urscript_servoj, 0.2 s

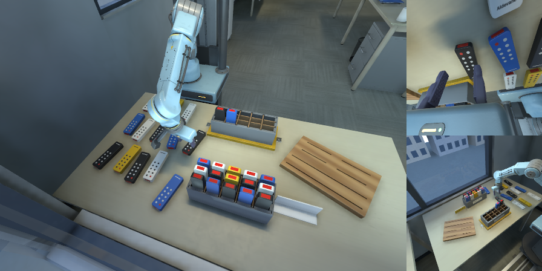R joints -33 49 -26 80 -130 -78 34, 598 201 75, -18 6 -98, -21 -98 -2, 51. Torso joints 466. Base. Camera 999 465 624, -61 -26 -75, -33 94 -5
servoj([-0.5761, 0.8573, -0.4511, 1.4035, -2.2744, -1.3641, 0.5916])
rq_move(74)
set_torso([0.466])
set_base([0.000, 0.000, 0.0000])

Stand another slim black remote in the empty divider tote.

servoj([-0.5658, 0.8976, -0.4470, 1.3848, -2.2732, -1.3722, 0.5882])
